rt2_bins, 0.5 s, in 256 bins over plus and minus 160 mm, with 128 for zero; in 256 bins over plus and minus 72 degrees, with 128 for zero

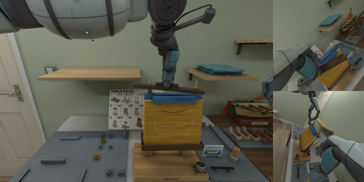R 645 -511 1206, 11 17 -98, 55 81 21, 34, tips 21 31 153, 33 85 154, 9 86 154. L 680 -111 1265, 1 0 -100, -96 27 -1, 8, tips 22 -44 152, 33 -73 154, 9 -73 153. Base. Head 0 20. Camera 241 0 1389, 94 0 -34, 0 -100 0

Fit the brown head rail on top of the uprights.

0 128 128 128 128 128 128 182 128 128 128 128 128 128 128 128 128 183 95 155 128 128 153 255 128 128 128 128 128 128 128 128 128 128 128 128 128 128
